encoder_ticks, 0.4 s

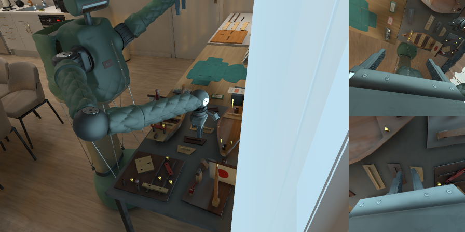R joints 90 43 -103 108 -95 77 -116, 739 -159 114, 1 0 -100, 2 -100 0, 24. L joints 129 52 -88 120 -52 106 -98, 523 197 623, 0 0 -100, 14 -99 0, 110. Torso joints 698. Camera 1042 -1044 907, -36 73 -58, 92 39 -8
3075,2538,871,3276,967,2923,730,24,3521,2637,1052,3410,1462,3249,930,110,698

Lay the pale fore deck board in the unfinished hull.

3051,2602,843,3367,915,2900,767,24,3522,2636,1052,3405,1463,3251,928,110,695
